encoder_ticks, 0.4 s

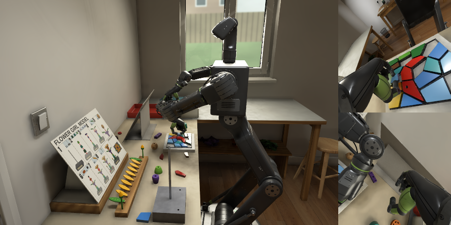R joints 38 85 -49 130 60 -52 33, 396 -299 966, 1 0 -100, 95 32 1, 21, tips 16 21 107, 17 72 108, 6 43 74, -10 40 66, -22 39 60. L joints 58 -17 -85 49 95 -84 -98, 318 -174 804, 0 0 -100, 94 35 0, 5, tips 18 -32 106, 18 -60 108, 6 -45 63, -10 -42 56, -22 -42 51. Torso joints 460. Base. Camera 33 1257 1438, 22 -92 -31, -97 -23 -2
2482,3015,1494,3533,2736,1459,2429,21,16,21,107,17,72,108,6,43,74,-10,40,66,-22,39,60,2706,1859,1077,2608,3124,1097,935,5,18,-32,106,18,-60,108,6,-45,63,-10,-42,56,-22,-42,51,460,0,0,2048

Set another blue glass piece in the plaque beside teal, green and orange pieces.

2482,3015,1494,3532,2737,1459,2428,22,17,21,107,17,72,108,6,43,74,-10,40,65,-21,39,59,2698,1853,1075,2589,3120,1100,922,0,18,-35,105,19,-57,106,7,-44,63,-11,-42,56,-21,-41,52,460,0,0,2048
